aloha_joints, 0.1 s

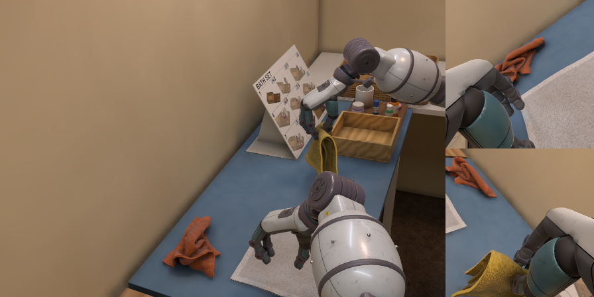R joints 40 48 -11 121 53 -83 10, 638 -301 989, 0 0 -100, 92 39 0, 5, tips 19 41 153, 30 66 154, 6 67 154. L joints 64 52 -62 127 28 -79 64, 606 149 904, 2 0 -100, -100 7 -2, 52, tips 21 -22 153, 30 -94 155, 6 -95 154. Torso joints 499. Camera 343 943 1693, 38 -77 -50, -91 -40 -8
[1.110, 0.908, -1.083, 2.223, 0.483, -1.387, 1.109, 0.44, 0.021, -0.022, 0.153, 0.030, -0.094, 0.155, 0.006, -0.095, 0.154, 0.700, 0.837, -0.199, 2.103, 0.918, -1.440, 0.173, 0.04, 0.019, 0.041, 0.153, 0.030, 0.066, 0.154, 0.006, 0.067, 0.154, 0.499]

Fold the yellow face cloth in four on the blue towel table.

[1.110, 0.908, -1.083, 2.222, 0.483, -1.387, 1.108, 0.44, 0.021, -0.022, 0.153, 0.030, -0.094, 0.155, 0.006, -0.094, 0.154, 0.712, 0.831, -0.211, 2.097, 0.906, -1.466, 0.201, 0.00, 0.024, 0.066, 0.145, 0.029, 0.050, 0.148, 0.006, 0.060, 0.150, 0.499]
